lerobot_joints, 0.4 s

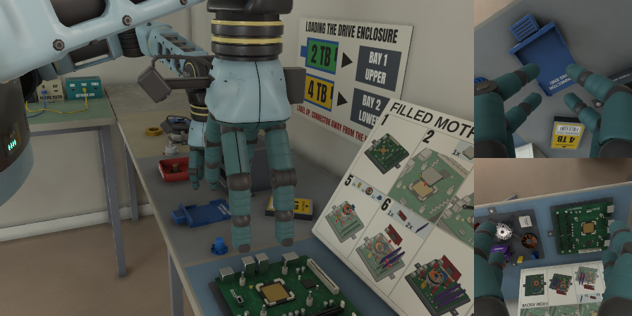R joints 148 69 -126 99 -68 106 117, 420 -376 1072, 0 0 -100, 0 100 0, 112, tips 19 -66 131, 19 66 131, -19 66 131, -19 -66 131. L joints 107 19 -106 94 -74 79 141, 453 26 902, -1 1 -100, 34 94 1, 26, tips 19 21 131, 19 -21 131, -19 -21 131, -19 21 131. Torso joints 617. Base. Camera 329 -697 1248, 24 90 -38, 97 -25 2
{"right_j1.pos": 148.3, "right_j2.pos": 68.6, "right_j3.pos": -126.1, "right_j4.pos": 99.0, "right_j5.pos": -68.2, "right_j6.pos": 106.2, "right_j7.pos": 117.0, "right_grip.pos": 100, "right_thumb_x.pos": 18.6, "right_thumb_y.pos": -65.9, "right_thumb_z.pos": 131.1, "right_index_x.pos": 18.6, "right_index_y.pos": 65.7, "right_index_z.pos": 131.2, "right_middle_x.pos": -18.6, "right_middle_y.pos": 65.7, "right_middle_z.pos": 131.2, "right_ring_x.pos": -18.6, "right_ring_y.pos": -65.7, "right_ring_z.pos": 131.2, "left_j1.pos": 106.8, "left_j2.pos": 19.0, "left_j3.pos": -106.1, "left_j4.pos": 93.8, "left_j5.pos": -74.4, "left_j6.pos": 79.5, "left_j7.pos": 141.4, "left_grip.pos": 23, "left_thumb_x.pos": 18.6, "left_thumb_y.pos": 20.6, "left_thumb_z.pos": 130.6, "left_index_x.pos": 18.6, "left_index_y.pos": -21.3, "left_index_z.pos": 131.1, "left_middle_x.pos": -18.6, "left_middle_y.pos": -20.7, "left_middle_z.pos": 131.1, "left_ring_x.pos": -18.6, "left_ring_y.pos": 20.5, "left_ring_z.pos": 131.2, "t1.pos": 617.1, "forward.pos": 0.0, "left.pos": 0.0, "turn_left.pos": 0.0}

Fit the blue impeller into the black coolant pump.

{"right_j1.pos": 148.4, "right_j2.pos": 68.6, "right_j3.pos": -126.1, "right_j4.pos": 99.0, "right_j5.pos": -68.1, "right_j6.pos": 106.2, "right_j7.pos": 117.1, "right_grip.pos": 100, "right_thumb_x.pos": 18.6, "right_thumb_y.pos": -65.8, "right_thumb_z.pos": 131.2, "right_index_x.pos": 18.6, "right_index_y.pos": 65.7, "right_index_z.pos": 131.2, "right_middle_x.pos": -18.6, "right_middle_y.pos": 65.7, "right_middle_z.pos": 131.2, "right_ring_x.pos": -18.6, "right_ring_y.pos": -65.7, "right_ring_z.pos": 131.2, "left_j1.pos": 102.2, "left_j2.pos": -4.0, "left_j3.pos": -102.5, "left_j4.pos": 69.4, "left_j5.pos": -73.8, "left_j6.pos": 82.1, "left_j7.pos": 127.0, "left_grip.pos": 23, "left_thumb_x.pos": 18.6, "left_thumb_y.pos": 20.6, "left_thumb_z.pos": 130.6, "left_index_x.pos": 18.6, "left_index_y.pos": -22.0, "left_index_z.pos": 131.1, "left_middle_x.pos": -18.6, "left_middle_y.pos": -20.0, "left_middle_z.pos": 130.9, "left_ring_x.pos": -18.6, "left_ring_y.pos": 20.1, "left_ring_z.pos": 130.6, "t1.pos": 617.1, "forward.pos": 0.0, "left.pos": -0.1, "turn_left.pos": 0.0}
